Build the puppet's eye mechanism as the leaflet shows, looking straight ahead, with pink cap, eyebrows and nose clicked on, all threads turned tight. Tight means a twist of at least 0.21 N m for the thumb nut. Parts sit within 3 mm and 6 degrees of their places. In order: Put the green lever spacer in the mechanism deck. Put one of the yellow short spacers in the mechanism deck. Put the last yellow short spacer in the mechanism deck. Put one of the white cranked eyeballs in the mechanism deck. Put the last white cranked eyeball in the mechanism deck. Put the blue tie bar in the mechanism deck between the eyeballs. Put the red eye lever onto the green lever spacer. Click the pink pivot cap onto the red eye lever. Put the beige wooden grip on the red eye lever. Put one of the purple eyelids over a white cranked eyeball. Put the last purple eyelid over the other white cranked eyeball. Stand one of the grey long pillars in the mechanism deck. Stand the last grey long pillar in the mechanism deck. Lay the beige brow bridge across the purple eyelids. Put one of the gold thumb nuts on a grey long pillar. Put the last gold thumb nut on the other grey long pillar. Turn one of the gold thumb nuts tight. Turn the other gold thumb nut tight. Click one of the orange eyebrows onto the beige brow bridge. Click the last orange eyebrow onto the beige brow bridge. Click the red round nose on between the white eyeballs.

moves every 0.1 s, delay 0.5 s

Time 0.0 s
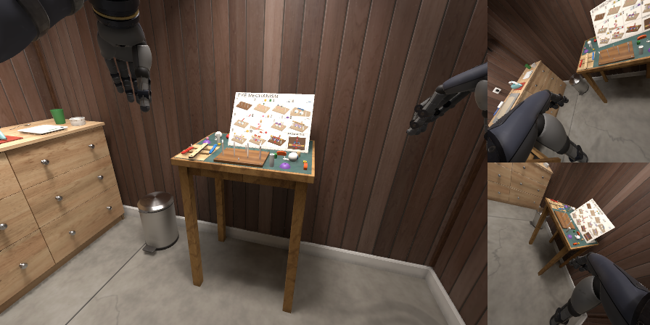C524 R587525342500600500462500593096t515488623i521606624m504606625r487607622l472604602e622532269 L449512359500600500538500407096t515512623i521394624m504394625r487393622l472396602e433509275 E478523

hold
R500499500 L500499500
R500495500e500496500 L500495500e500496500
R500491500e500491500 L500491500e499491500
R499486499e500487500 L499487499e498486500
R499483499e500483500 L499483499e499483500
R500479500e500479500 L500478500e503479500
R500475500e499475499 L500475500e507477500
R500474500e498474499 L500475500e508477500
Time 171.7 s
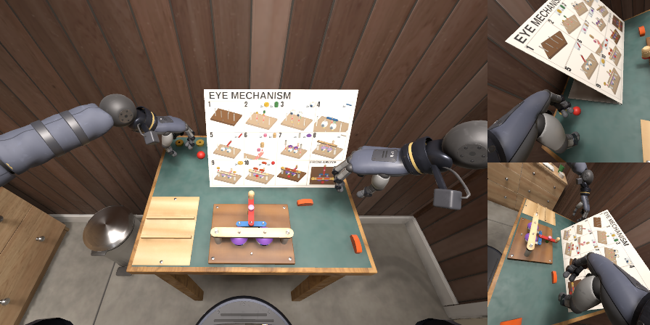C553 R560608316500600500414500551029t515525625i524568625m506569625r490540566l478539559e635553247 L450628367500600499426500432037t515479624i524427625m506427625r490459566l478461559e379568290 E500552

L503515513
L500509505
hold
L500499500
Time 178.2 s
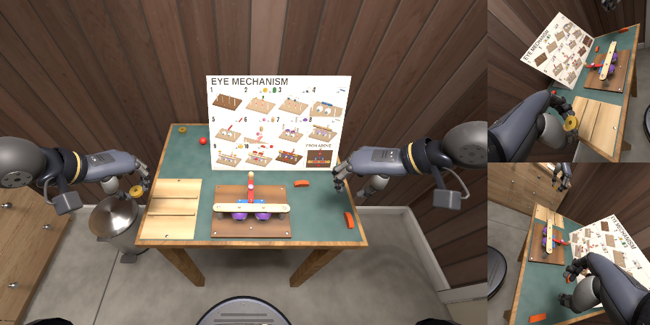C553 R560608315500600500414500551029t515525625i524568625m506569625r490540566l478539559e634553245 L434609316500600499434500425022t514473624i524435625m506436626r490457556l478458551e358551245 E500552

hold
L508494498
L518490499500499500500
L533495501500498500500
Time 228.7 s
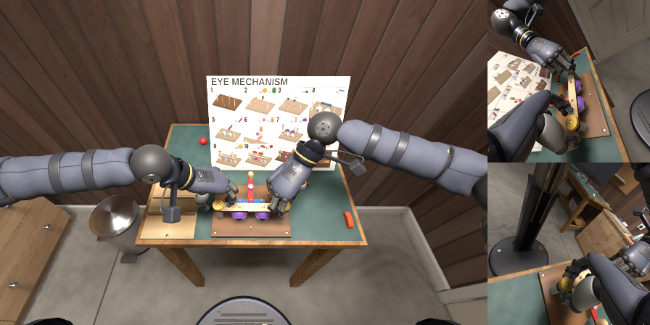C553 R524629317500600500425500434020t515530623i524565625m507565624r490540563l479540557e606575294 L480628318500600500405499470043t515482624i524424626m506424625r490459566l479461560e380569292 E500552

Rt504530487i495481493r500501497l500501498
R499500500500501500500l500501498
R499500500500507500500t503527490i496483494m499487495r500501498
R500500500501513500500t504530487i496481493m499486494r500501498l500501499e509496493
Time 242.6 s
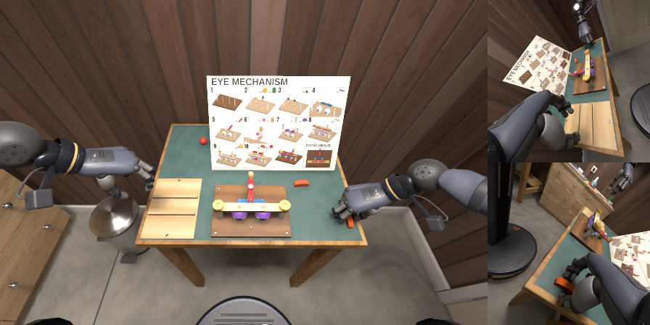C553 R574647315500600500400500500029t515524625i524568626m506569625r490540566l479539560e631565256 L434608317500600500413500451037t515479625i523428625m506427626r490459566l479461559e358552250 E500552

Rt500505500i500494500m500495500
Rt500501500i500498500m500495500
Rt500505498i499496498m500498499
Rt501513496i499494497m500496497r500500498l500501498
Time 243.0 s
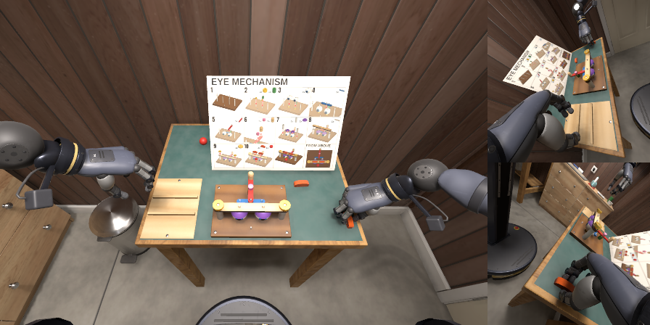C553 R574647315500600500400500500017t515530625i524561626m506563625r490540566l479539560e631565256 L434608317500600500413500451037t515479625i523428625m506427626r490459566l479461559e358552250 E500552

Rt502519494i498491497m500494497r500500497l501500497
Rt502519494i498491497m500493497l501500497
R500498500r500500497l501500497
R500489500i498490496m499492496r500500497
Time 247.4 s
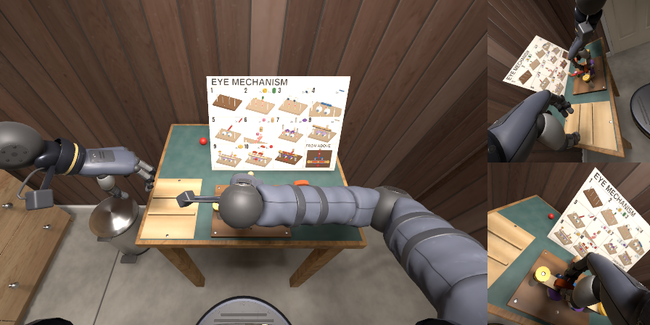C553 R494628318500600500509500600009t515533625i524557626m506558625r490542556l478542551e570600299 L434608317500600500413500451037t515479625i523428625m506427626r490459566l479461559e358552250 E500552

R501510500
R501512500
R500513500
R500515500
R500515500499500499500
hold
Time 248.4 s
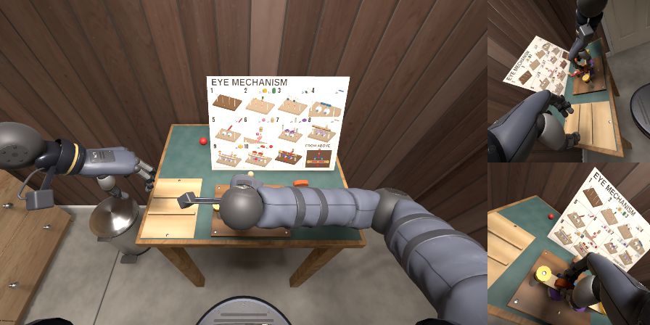C553 R494629319499600501509499600008t515534624i524556625m507557624r490543556l478542551e570601299 L434608317500600500413500451037t515479625i523428625m506427626r490459566l479461559e358552251 E500552

R500497500t503526490i497488495m499490496
R500497500t503524491m499490496
Ri496488495
Rt503523491m499490495
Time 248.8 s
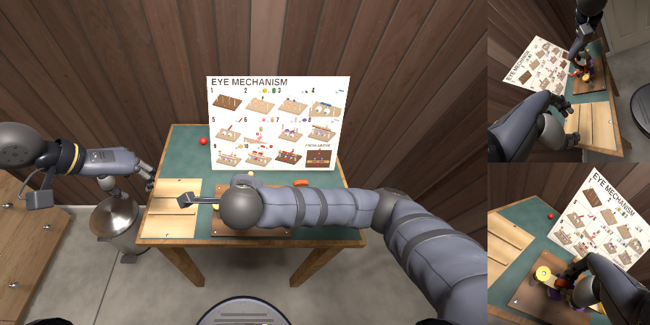C553 R494628318500600501509499600008t515534624i524556626m507558624r490543556l478542551e570601299 L434608317500600500413500451037t515479625i523428625m506427626r490459566l479461559e358552250 E500552

Ri497489496
R500500500t502523492
hold
Rm500491496
hold
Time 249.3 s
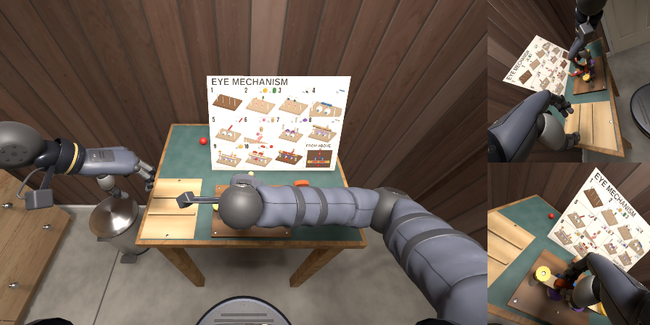C553 R495628318501600500509500600009t515533625i523556626m506558625r490543556l478542551e570601299 L434608317500600500413500451037t515479625i523428625m506427626r490459566l479461559e358552250 E500552

Rt502519493i499490496m499492496
R501499500t501508498i500496499m499497499
R501498500t500499500i500501500m499500500
Rt500498500i499502500m500502500
Rt500498500i499503500m500503500
Rt500497500i499504500m500504500
Rt500494500i500509500m500507500r500498503l501498502
Rt500496500r500499503l500499503
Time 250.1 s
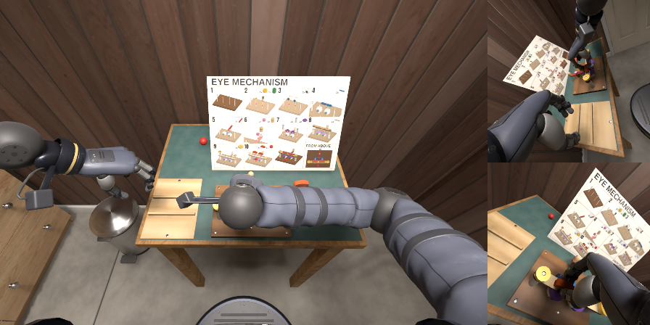C553 R494628318501600500509500600009t515533625i524556626m506558625r490543556l478542551e570601299 L434608317500600500413500451037t515479625i523428625m506427626r490459566l479461559e358552250 E500552

Rt500499499r500498506l501498506
Ri501501499r500500504l500499504
Rr500500504
Rr500500502l500500502
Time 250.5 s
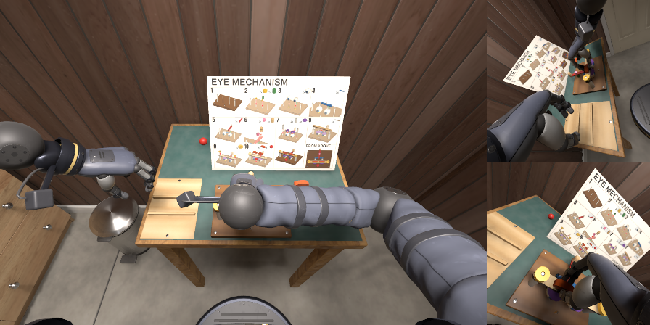C553 R495628318501600500509500600017t515529625i523561626m506562625r490543556l478542551e570601299 L434608317500600500413500451037t515479625i523428625m506427626r490459566l479461559e358552250 E500552

Rr500500502
Rr500500502l500500502
hold
Rr500499501
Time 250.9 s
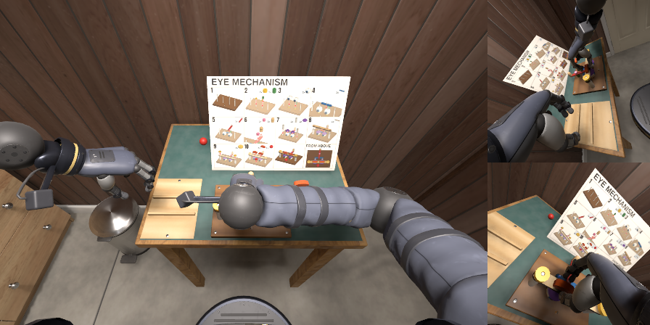C553 R495628318501600500509500600025t515527624i524567625m506567625r490541562l478540556e570601299 L434608317500600500413500451037t515479625i523428625m506427626r490459566l479461559e358552250 E500552

R500499500
R500490500r500499501
R501478500e498480516
R511479506e513471518
R526487515500498500500e532477506
R537500521499497500500e545487492
R541510522500497500500e550491484
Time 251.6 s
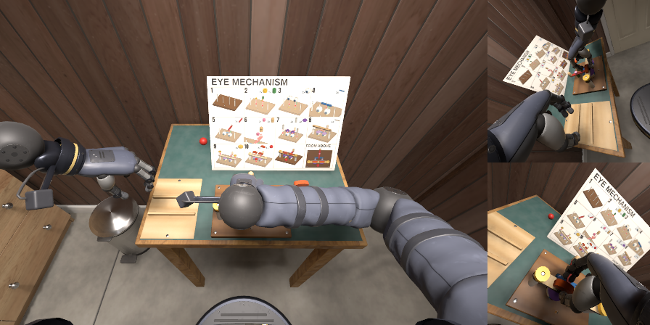C553 R495628318501600500509500600025t515527624i524566625m506567625r490541565l478540559e570601299 L434608317500600500413500451037t515479625i523428625m506427626r490459566l479461559e358552250 E500552

R541516522500497500500e549492479
R540517523500497500500e546491477
R539517523500497500500e542491476
R540518522500497500500e538489476
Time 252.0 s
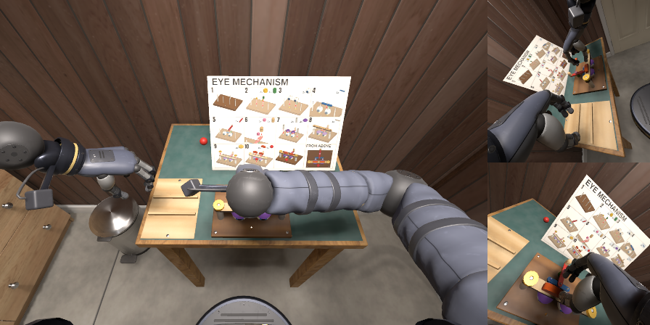C553 R500620321501600500508500600025t515527624i524566625m506567625r490540566l478540559e576592303 L435608317501600500413501451037t515479625i523428625m506427626r490459566l479461559e359552250 E500552

R540518522500497500500
R540517523501497500500
R537516521501497501500
R533515518500497501500
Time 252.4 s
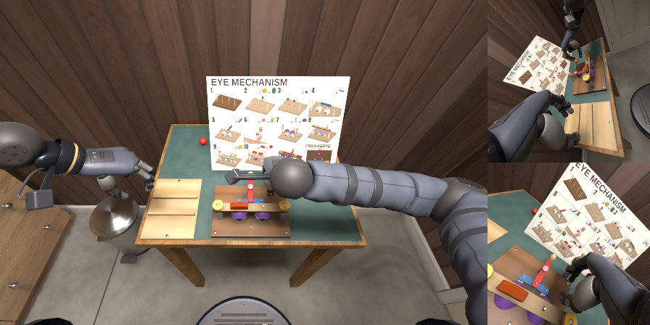C553 R517626330501600500503500600025t515527624i524567625m506567625r490540566l478540559e596588295 L434608317500600500413500451037t515479625i523428625m506427626r490459566l479461559e358552250 E500552

R523515513500498500500
R512514507
R504509503
R501504501
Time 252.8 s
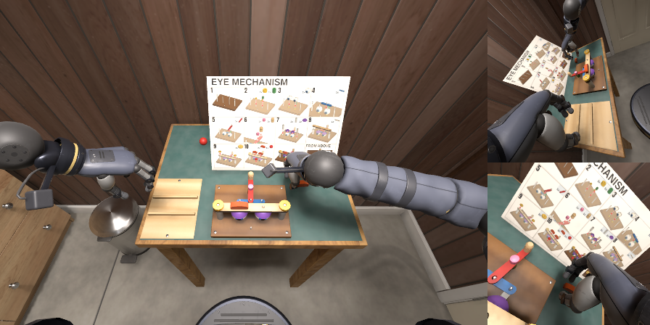C553 R534634340501600500498500600025t515527624i524567625m506567625r490540566l478540559e610583285 L434608317500600500413500451037t515479625i523428625m506427626r490459566l479461559e358552250 E500552

hold
hold
hold
hold
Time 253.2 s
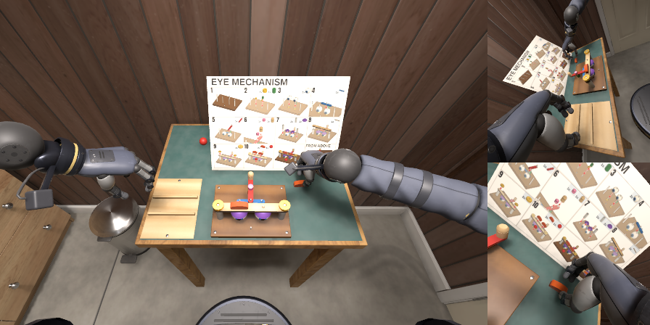C553 R545640346500600500495500600025t515527624i524567625m506567625r490540566l478540559e615582279 L434608317500600500413500451037t515479625i523428625m506427626r490459566l479461559e358552250 E500552

R500499500
R499499499
hold
R500499500
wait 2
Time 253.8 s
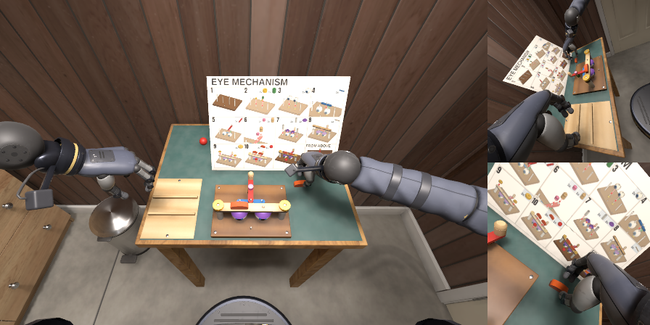C553 R545641346500600500495500600025t515527624i524567625m506567625r490540566l478540559e615582279 L434608317500600500413500451037t515479625i523428625m506427626r490459566l479461559e358552250 E500552

R500504500
R500508501
R500512501
R500514501e498503501
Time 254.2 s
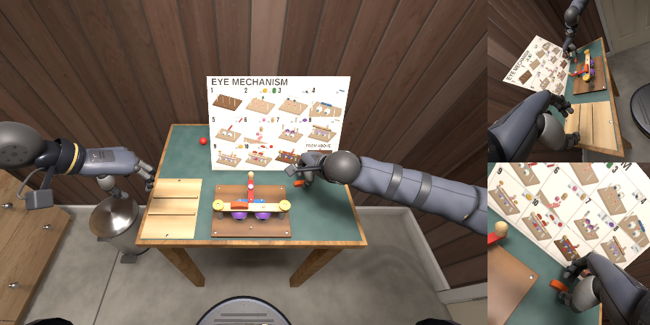C553 R545641346500600500495500600025t515527624i524567625m506567625r490540566l478540559e615582279 L434608317500600500413500451037t515479625i523428625m506427626r490459566l479461559e358552250 E500552

R500511500
R500506500
hold
hold
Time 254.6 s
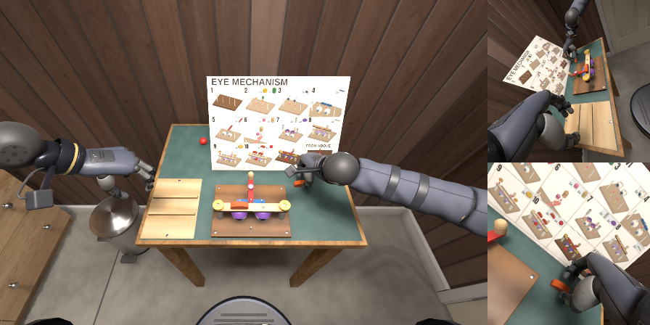C553 R545643346500600500495500600025t515527624i524567625m506567625r490540566l478540559e615583279 L434608317500600500413500451037t515479625i523428625m506427626r490459566l479461559e358552250 E500552

hold
Rt500504500i500497500m500495500
hold
Rt500504500i500496500m500495500
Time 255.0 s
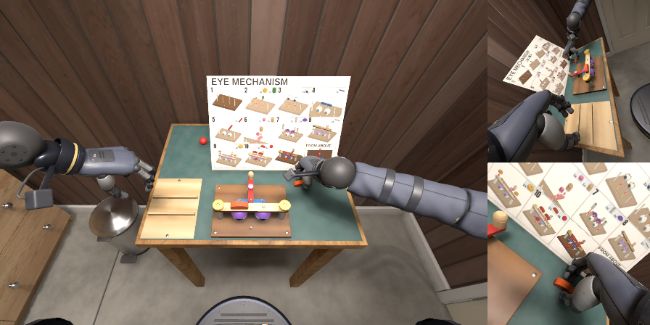C553 R545647346500600500495500600025t515527624i524567625m506567625r490540566l478540559e614584279 L434608317500600500413500451037t515479625i523428625m506427626r490459566l479461559e358552250 E500552

Rt500504500i500496500m500495500
Ri500496500m500495500
Rt500503500i500496500m500495500
Rt500499500i500496500m500500499
Ri500498500m500501499
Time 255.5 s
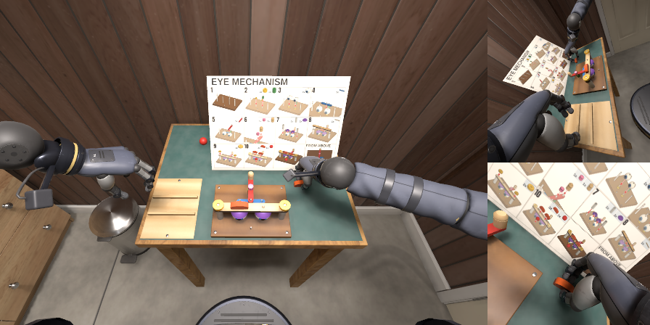C553 R545647346500600500495500600018t515530624i524564625m506563625r490540566l478540559e614584279 L434608317500600500413500451037t515479625i523428625m506427626r490459566l479461559e358552250 E500552

Rt501507498i499499499m500496498r500500499l501500500
Rt502515496i499497499m500493498r500500497l501500498
Rt502519494i498494498m500491497
Rt501517495i499493498r500500497l501500497
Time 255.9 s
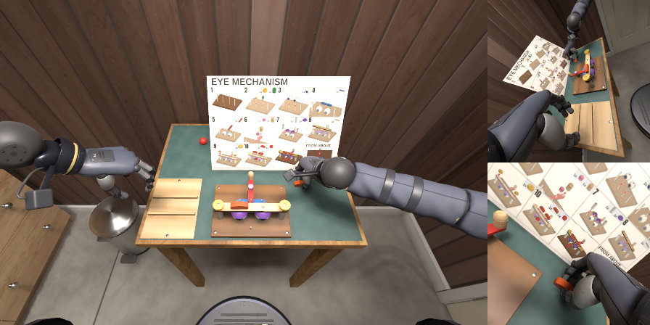C553 R545647346500600500495500600012t515532624i524560625m506558626r490540566l478540559e614584279 L434608317500600500413500451037t515479625i523428625m506427626r490459566l479461559e358552250 E500552

R500495499i499492497m499491496r500500497
R500486499r500500497l500500498
R493476494500501500500r500500497l500500498
R480470484
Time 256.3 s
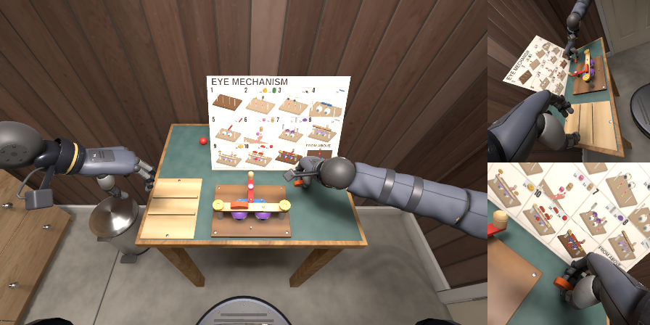C553 R545647346500600500495500600010t515534624i524559625m506558625r490540564l479540557e614584279 L434608317500600500413500451037t515479625i523428625m506427626r490459566l479461559e358552250 E500552

R470469475500501500500m500491496r500500497l500501498
R466471472500502500500
R464474471500502500500e479505521
R464475470500502500500r499501499l500501498e474505524
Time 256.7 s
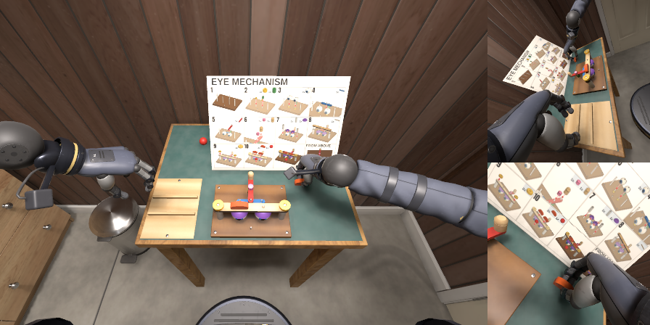C553 R545643346500600500496500600009t515534624i524559625m506558625r491540561l479540555e615583279 L434608317500600500413500451037t515479625i523428625m506427626r490459566l479461559e358552250 E500552

R465475469499502500500e469507525
R465475470499502500500e463508526
R468484472r500501499e462509522
R473498477500501499500e467512514
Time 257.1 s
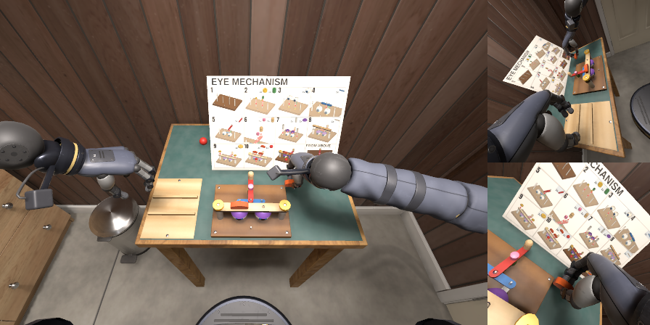C553 R532630336500600501498499600009t515534624i524559625m506558625r491540558l479541553e611583284 L434608317500600500413500451037t515479625i523428625m506427626r490459566l479461559e358552250 E500552

R482511485e478513505
R492517494499501500500r500502499e492510498
R499515498e501506496
R501507500
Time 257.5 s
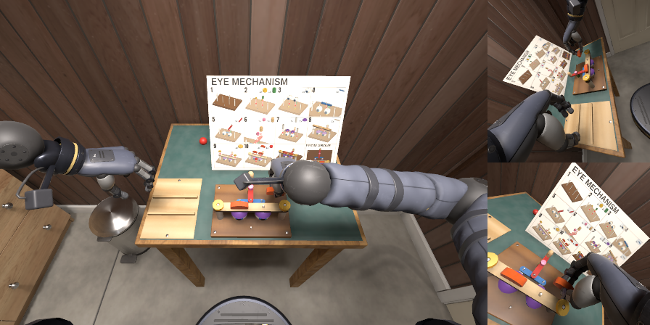C553 R515619321500600500501500600009t515534624i524559625m506558625r490541557l478541551e595587297 L434608317500600500413500451037t515479625i523428625m506427626r490459566l479461559e358552250 E500552

hold
hold
hold
R501500500501498500500
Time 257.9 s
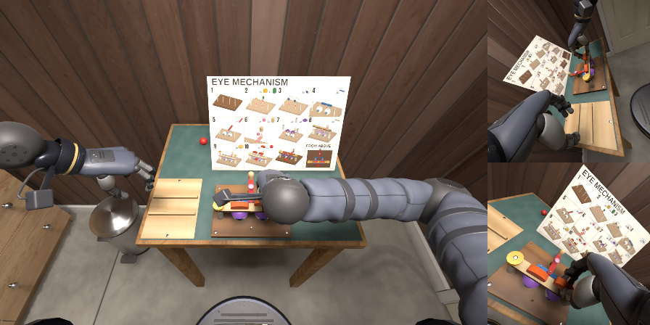C553 R510624317501600500502500600009t515534624i524559625m506558625r490542556l478541551e589591298 L434608317500600500413500451037t515479625i523428625m506427626r490459566l479461559e359552250 E500552

R502500500501494500500
R502501500500493500500
R501503500
R500505500
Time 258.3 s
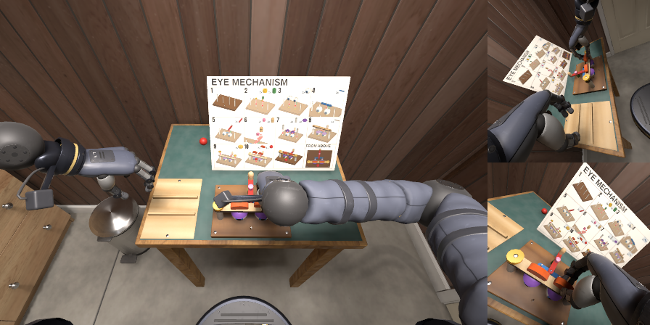C553 R510625317501600500502500600009t515534624i524559625m506558625r490543556l478541551e589592297 L434608317500600500413500451037t515479625i523428625m506427626r490459566l479461559e358552250 E500552

R500506500
R500504500
hold
hold
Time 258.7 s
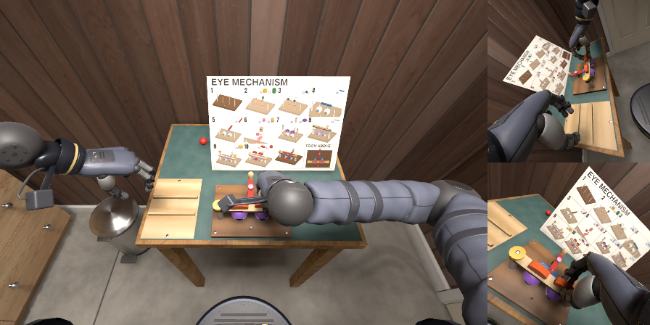C553 R511626317501600500495500600009t515534624i524559625m506558625r490543556l478541551e591591296 L434608317500600500413500451037t515479625i523428625m506427626r490459566l479461559e358552250 E500552

R500502500t502522491i498491497m499487494
R500504500t503530486i497487495m499484491
R500507500
R501509500t503531486i498486494m500484491
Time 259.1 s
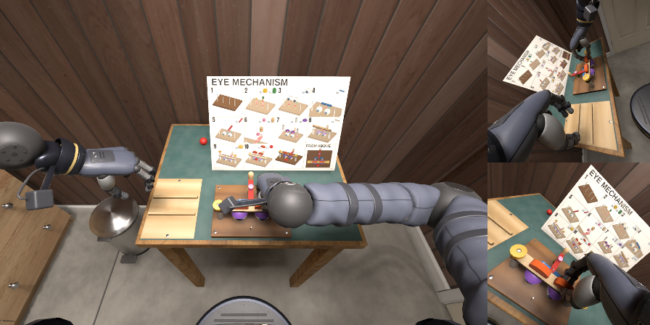C553 R511627318501600500495500600009t515534624i524559625m506557625r490543556l478541551e592591296 L434608317500600500413500451037t515479625i523428625m506427626r490459566l479461559e358552250 E500552

R501511500i498486495m500484492
R501513500
R501514500
R502515500t505531486i498486494m503486493
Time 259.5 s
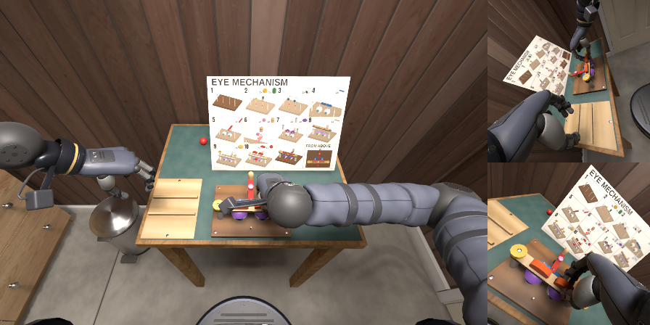C553 R511628318500600500495500600008t515534624i523558625m505557625r490543556l478541551e592592296 L434608317500600500413500451037t515479625i523428625m506427626r490459566l479461559e358552250 E500552

R502515500
hold
hold
hold
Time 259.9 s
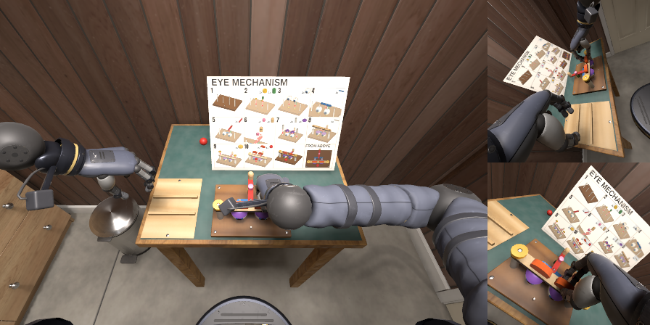C553 R510629318500600501495499600008t514534624i523557625m502556624r490543556l478541551e592592296 L434608317500600500413501451037t515479625i523428625m506427626r490459566l479461559e359552251 E500552

R500513499
R500501501500500500500t503530488i497490497m497488496
R500502500499499500500t502527489i497491497m497490496
R499504500t502525490
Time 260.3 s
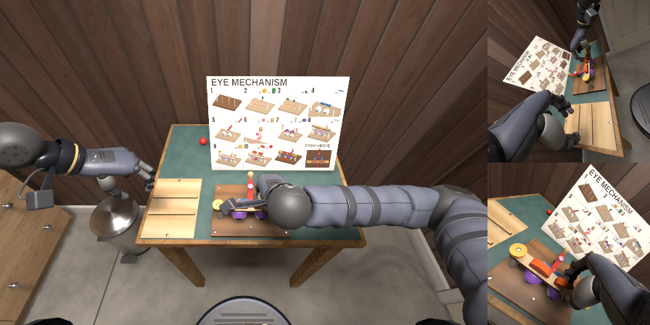C553 R510629319500600502495498600008t516533624i524556624m508555623r490543556l478541551e592592295 L434608317500600500413500451037t515479625i523428625m506427626r490459566l479461559e358552250 E500552

R500500499499500499500t502525491i498492497m499490496
R500498499t502523491i499492497
Rt502522492m499490496
hold
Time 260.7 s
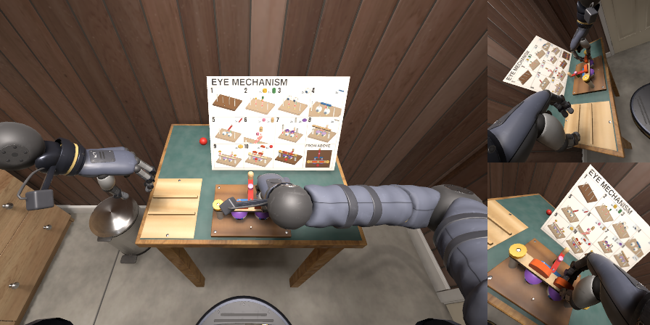C553 R511628318500600501495499600008t516533624i524557625m508555624r490543556l478541551e592592295 L434608317500600500413500451037t515479625i523428625m506427626r490459566l479461559e358552250 E500552

Rt501521492
hold
Rt501521493 Li500499501
Rm499490495 Lt500506501i499492502m499508495
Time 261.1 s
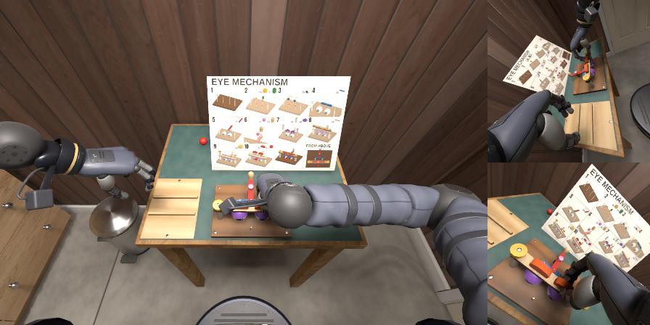C553 R511628317501600500495500600009t516533624i523557625m507556625r490543556l478541551e592592295 L434608317500600500413500451037t515479625i523428625m506427626r490459566l479461559e358552250 E500552

Lt499517502i496481502m499519482
Lt500527500i495473499m499527464
Lt500526497i494476496m500520459
Li495486496m501509473
Li497495498m501501486
Lm501500494
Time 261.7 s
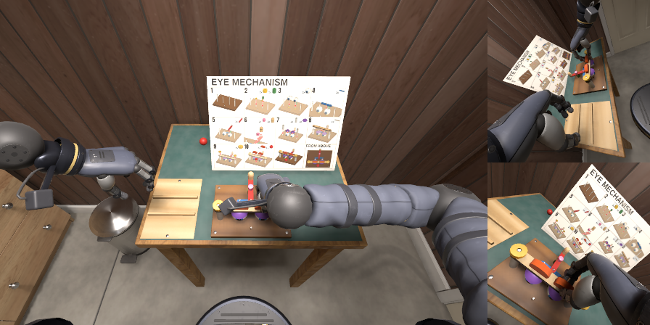C553 R511628317501600500495500600009t515533625i523557625m506556625r490543556l478541551e592592295 L434608317500600500413500451044t515486626i522418628m506437619r490459566l479461559e358552250 E500552

Lm500500496
Rt500513496i499495498m500494497 L500495499t500494501i499507501
Rt500502500i500499500m500499500 L500483500t500489501i499512501
Rt500499500i500501500m500501500 L503476503503504501500t500485501i500512501
